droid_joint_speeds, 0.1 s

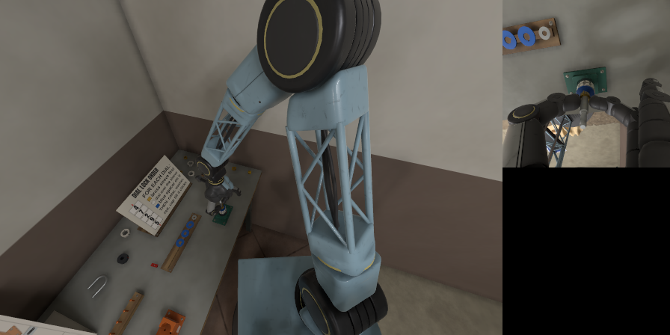R joints -21 26 21 129 -14 29 85, 428 314 80, -5 1 -100, 84 -54 -4, 12, tips 0 -20 158, 30 103 174, 0 15 161, -30 95 176. Torso joints 452. Base. Camera 18 201 819, 64 -3 -76, -4 -100 0

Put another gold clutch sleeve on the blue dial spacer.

[-0.02, 0.03, -0.02, 0.00, -0.02, -0.03, 0.01, 1.00, 0.000, 0.000, 0.000, 0.000, 0.000, 0.000, 0.000, 0.000, 0.000, 0.000, 0.000, 0.000, 0.000, 0.000, 0.000, 0.00]
